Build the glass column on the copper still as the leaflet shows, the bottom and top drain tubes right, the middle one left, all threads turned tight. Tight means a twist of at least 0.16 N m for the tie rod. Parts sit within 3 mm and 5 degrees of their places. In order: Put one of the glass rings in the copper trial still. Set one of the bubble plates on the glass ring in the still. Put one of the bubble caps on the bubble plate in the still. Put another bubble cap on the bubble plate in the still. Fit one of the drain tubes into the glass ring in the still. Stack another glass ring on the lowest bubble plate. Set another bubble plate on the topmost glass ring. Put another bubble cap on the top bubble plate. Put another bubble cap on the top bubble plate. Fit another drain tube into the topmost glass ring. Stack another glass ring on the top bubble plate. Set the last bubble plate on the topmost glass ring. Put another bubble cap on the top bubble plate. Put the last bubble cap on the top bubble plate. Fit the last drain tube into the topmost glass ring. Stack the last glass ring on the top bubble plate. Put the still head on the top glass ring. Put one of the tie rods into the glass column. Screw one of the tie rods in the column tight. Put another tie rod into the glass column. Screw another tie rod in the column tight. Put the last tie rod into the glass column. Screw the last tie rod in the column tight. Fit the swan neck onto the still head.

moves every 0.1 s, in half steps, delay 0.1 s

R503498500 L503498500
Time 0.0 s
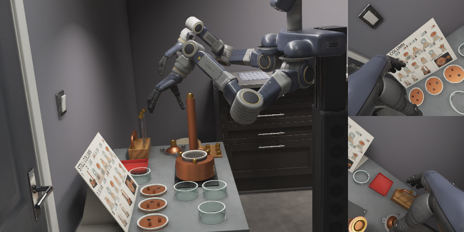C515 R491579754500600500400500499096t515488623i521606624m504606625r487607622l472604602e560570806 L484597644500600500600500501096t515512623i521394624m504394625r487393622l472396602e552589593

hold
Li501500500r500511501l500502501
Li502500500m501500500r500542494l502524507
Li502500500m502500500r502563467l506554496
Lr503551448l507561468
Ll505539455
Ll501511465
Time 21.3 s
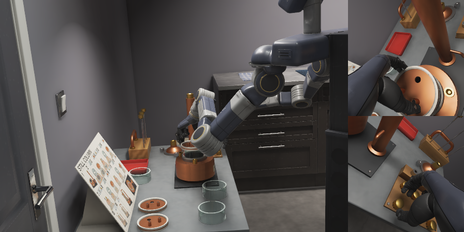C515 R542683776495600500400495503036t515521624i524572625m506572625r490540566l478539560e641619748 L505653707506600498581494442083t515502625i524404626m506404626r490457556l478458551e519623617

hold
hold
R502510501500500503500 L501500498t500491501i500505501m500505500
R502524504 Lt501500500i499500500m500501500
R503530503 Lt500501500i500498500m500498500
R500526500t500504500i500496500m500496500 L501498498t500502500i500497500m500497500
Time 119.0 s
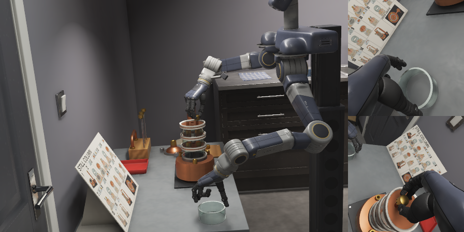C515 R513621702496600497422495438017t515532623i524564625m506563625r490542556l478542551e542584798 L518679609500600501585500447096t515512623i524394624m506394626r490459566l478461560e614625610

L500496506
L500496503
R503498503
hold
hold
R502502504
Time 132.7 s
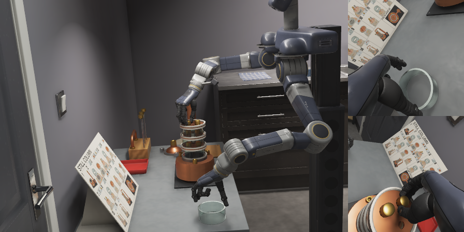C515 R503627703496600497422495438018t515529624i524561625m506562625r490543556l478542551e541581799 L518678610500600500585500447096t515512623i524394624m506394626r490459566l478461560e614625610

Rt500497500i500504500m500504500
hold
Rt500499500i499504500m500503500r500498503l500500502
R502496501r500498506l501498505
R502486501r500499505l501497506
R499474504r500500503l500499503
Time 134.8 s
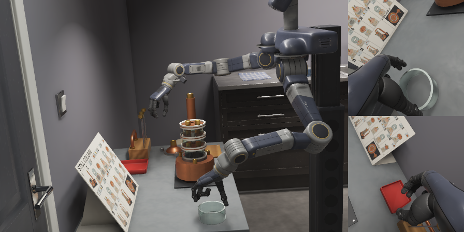C515 R471631758496600497417495445032t515523624i523570625m506570625r490541566l479539560e557588820 L518678610500600500585500447096t515512623i524394624m506394626r490459566l478461560e614625610

R545530590500504500500e565520544
R560528581500504500500e575522545
R570526575500504500500
R577524570500504500500
R581524565500504500500
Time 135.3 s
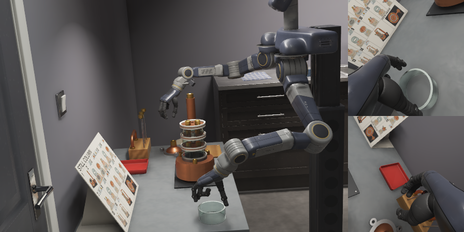C515 R483639783495600497415494448032t515523624i523570625m506570625r490541566l479539560e577595833 L518678610500600500585500447096t515512623i524394624m506394626r490459566l478461560e614625610

R581528563e590520521
R576536562501502498500
R572546558500504497500
R568558552
R559572545500502500500e567534486
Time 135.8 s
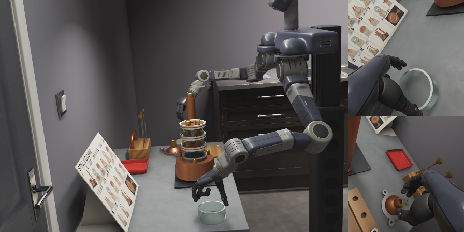C515 R503648799495600498413494451032t515523624i523570625m506570625r490541566l479539560e603603837 L518678610500600500585500447096t515512623i524394624m506394626r490459566l478461560e614625610

R544582534
R528586523
R514582512
R507560504501502498500
R504534501
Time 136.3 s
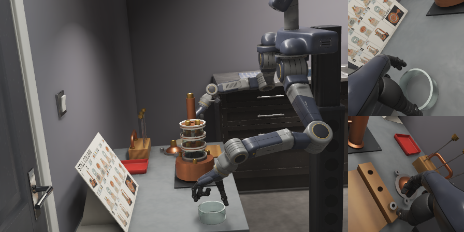C515 R515672809495600497412494452032t515523624i523570625m506570625r490541566l479539560e616614831 L518678610500600500585500447096t515512623i524394624m506394626r490459566l478461560e613625610

R503514500e496500499
hold
hold
R500500500
R500502500
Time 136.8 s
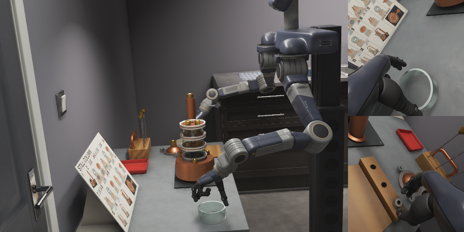C515 R515676809495600498412495453032t515523624i523570625m506570625r490541566l479539560e616615830 L518678610500600500585500447096t515512623i524394624m506394626r490459566l478461560e613625610

R502512501
R502522501
R501528498
R501526498
R502516501
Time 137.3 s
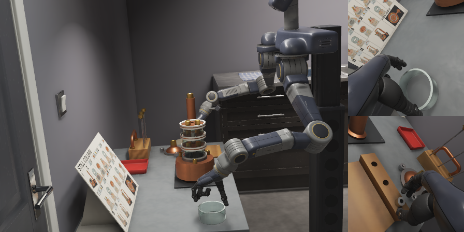C515 R515681809495600498412495453032t515523624i523570625m506570625r490541566l479539560e615618829 L518678610500600500585500447096t515512623i524394624m506394626r490459566l478461560e613625610

hold
hold
Rt500504500i500496500m500496500
Rt500511500i500488500m500488500
Rt500511500
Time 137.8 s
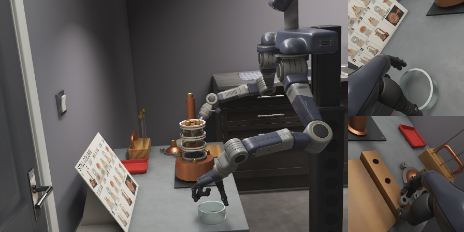C515 R515683809495600498412495453028t515525624i524568625m506568625r490541566l479539560e615619828 L518678610500600500585500447096t515512623i524394624m506394626r490459566l478461560e613625610

Rt500504499i500498499m500498499
Rt501510497i499496498m500498498r500500498l500500498
Rt502516494i499493497m500495496r500500497
R503498500m500493497l501500497
R503486500t501513496i499491498r500500497
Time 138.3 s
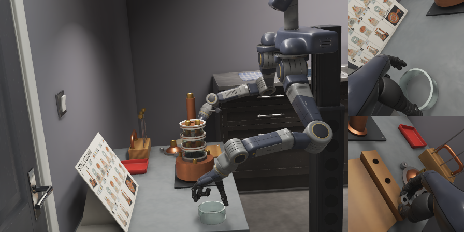C515 R515683809495600498412495453013t515534623i524563625m506561624r490541564l479539558e615618828 L518678610500600500585500447096t515512623i524394624m506394626r490459566l478461560e613625610

R501470498i498491497r500500497l501501497
R498446499e500474518
R495424496t502513496i498492497m499494498r500500497l500500498e495464525
R483412486l500500498e481462526
R469410474r500501497l500500498e465460526
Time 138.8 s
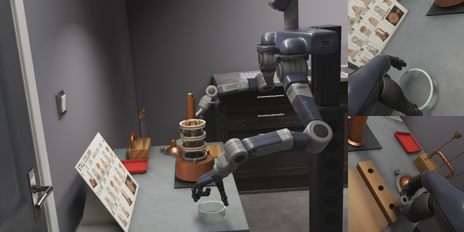C515 R514669808495600498412495453013t515533623i524562625m506560624r491540560l479540554e615613831 L518678610500600500585500447096t515512623i524394624m506394626r490459566l478461560e613625610

R456416463500502500500e445460522
R445426454r499501498l500501498e432464516
R436438446499502502500e420468508
R431448445500504500500
R428454442500504500500r500501499l500501499
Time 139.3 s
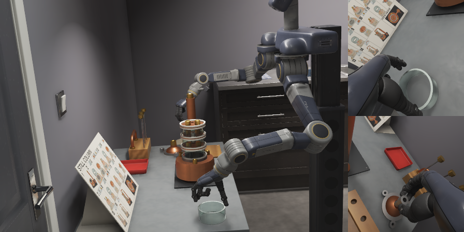C515 R501650797495600498411495454013t515533623i524562625m506560624r490541557l479541552e599603836 L518678610500600500585500447096t515512623i524394624m506394626r490459566l478461560e613625610

R428458440499504502500
R431462436499504502500e411470475
R436460430500504500500e415466470
R445456425502504501500e417466465
R455454420500504503500e427470462
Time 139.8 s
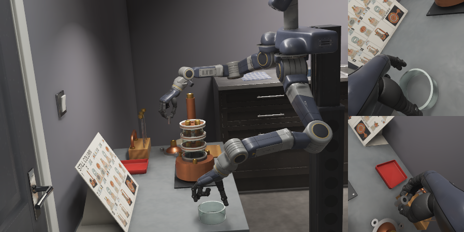C515 R479638777496600498409496458013t515533623i524562625m506560624r490542556l478542551e574594831 L518678610500600500585500447096t515512623i524394624m506394626r490459566l478461560e614625610

R471452416500504503500e437468463
R488452412499506502500e444466464
R509452411499506502500
R526452413500504500500
R543456418500504500500
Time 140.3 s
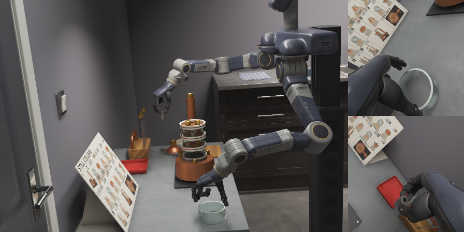C515 R475625753495600498408495462013t515533623i524562625m506560624r490542556l478542551e558585821 L518678610500600500585500447096t515512623i524394624m506394626r490459566l478461560e614626610

R556460421500504500500e475474477
R563462425500504500500e477468478
R568464429
R571468431500502500500
R570472429500504500500
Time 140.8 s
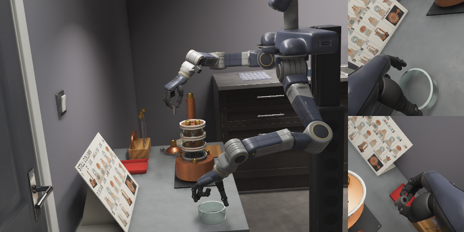C515 R491614731495600498406495465013t515533623i524562625m506560624r490542556l478542551e550578814 L518678610500600501585500447096t515512623i524394624m506394626r490459566l478461560e614625610

R570482429500504500500e467476452
R567494433500504500500e469480453
R552514450
R534532469
R519534487
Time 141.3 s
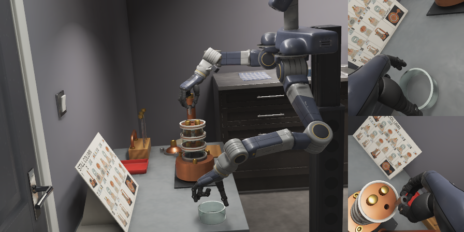C515 R508613714494600499405494468013t515533623i524562625m506560624r490542556l478542551e543573803 L518678609500600501585500447096t515512623i524394624m506394626r490459566l478461560e614625610

R507528498
R503516503
hold
hold
hold
R500506503498500499500
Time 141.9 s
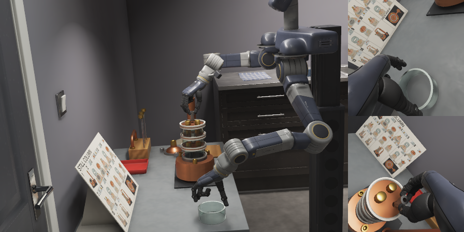C515 R509619713495600498405494468013t515533623i524562625m506560624r490542556l478542551e542577801 L518678610500600501585500447096t515512623i524394624m506394626r490459566l478461560e614625610

R500516503497502497500
R502526504
R503532503e502510501
R503528503e501508498
R503520503
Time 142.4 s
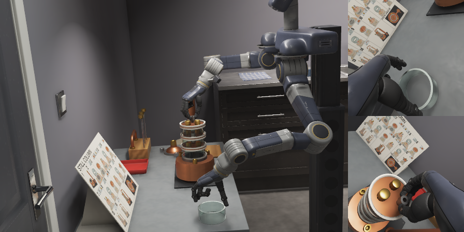C515 R509625713496600497405495469013t515533623i524562625m506560624r490542556l478542551e543580802 L518678610500600500585500447096t515512623i524394624m506394626r490459566l478461560e614626610

R502510501
hold
hold
hold
R503500503t501507498i499496499m500497499 L502504501
Rt501500500i500499500m500499500 L503512500
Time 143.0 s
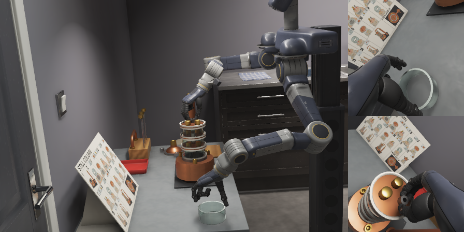C515 R509627713496600497405495469013t515533623i524562625m506560624r490542556l478542551e543581802 L518678610500600500585500447096t515512623i524394624m506394626r490459566l478461560e614625610

Rt500498500i500501500m500502500 L503520500
R502496501t500497500i500503500m500503500 L502526501
R502486501t500497500i500504500m500504500 L502524501
R500472503 L502516501t500496501i500507501m500504499
R496452507500498500500t500498500m500503500r500499502l500499502 L502506501t500489501i500509501m500512499
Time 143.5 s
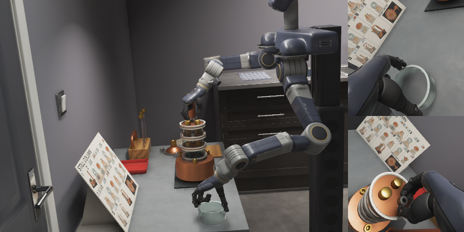C515 R509626713496600497405495469020t515530624i524565625m506563624r490542556l478542551e543581802 L518684609500600501585500447096t515512623i524394624m506394626r490459566l478461560e613627611

R490436515500496500500t500498500m500503500r500499504l500499503e504466511 Lt500491501i500505501m500506500e500494497
R473444529500492500500t500498501i500501500m500502501l501498506e512470526 Lt500490502i500507502m500502501r500500499l501499499
R455464541500488500500t500495501i500504500m500505501r500499506l500499504 Lt500477504i499514503m500508502r500500497l501500497
R440490556500486500500t500489500i500510500m500510500 Lt501467503i499520503m500515501l501500497
R429512566500484500500r500499504l500500502 Lt501467503r500500497l501500497
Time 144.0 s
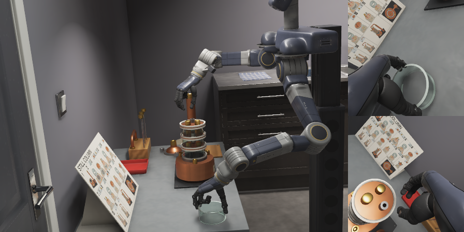C515 R502613718496600497407495463027t515526624i524568625m506568625r490541561l479539556e545575807 L518685609500600501585500447094t515508624i524399625m506399626r490459565l479461559e613627611

R426530566500482500500 Lt501463502i498523501m500518499r500500497l501499497
R430540564500482500500r500500502e522528526
R438546568502482501500l501500502 Lt502463502r500500497l500500498
R444546573500482503500 Ll500500498
R453550578499482502500 Lr500499497l500500498
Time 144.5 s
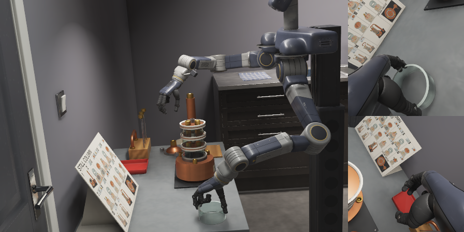C515 R482622736497600498415496448046t515516624i524577625m506577625r490540565l478539558e552582815 L518685609500600500585500447093t515508624i524400624m506400625r490460560l479460554e613627611

R463552581500482500500 L502496501
R475550586502482501500e522532514 L502486501m500516500r500499498l500499498
R485550589502480501500e524528515 L502470501
R499550591502480501500 L502442504
R509550591502482501500 L501418508r500499499l500499499
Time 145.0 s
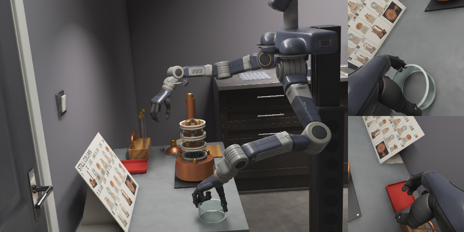C515 R472636759498600497425496434046t515516624i524577625m506577625r490540566l479539559e558593819 L518682609500600500585500447093t515508624i524400624m506400625r490459557l478459551e613626610

R519548592502482501500 L500402516e502470473
R526546590500482500500 L499398526e497464469
R529548587500482500500 L499400538500502500500e492466472
R530552585500484500500 L499404548500504500500e484470476
R528558581500486500500 L495412559500504500500e475470477
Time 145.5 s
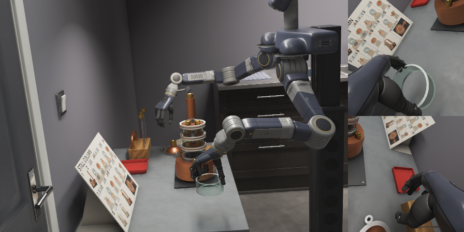C515 R477650784498600497438496422046t515516624i524577625m506577625r490540566l479539559e568602824 L517657615500600500585500447093t515508624i524400624m506400625r490458556l478458551e614618604

R526564574502486501500 L493418570500504500500
R521570559502488501500 L494428579501504498500
R513568540500492500500 L493438586501504498500
R507552519501496498500 L492446590500504500500e448474488
R503532505 L492450593502506501500e441472490
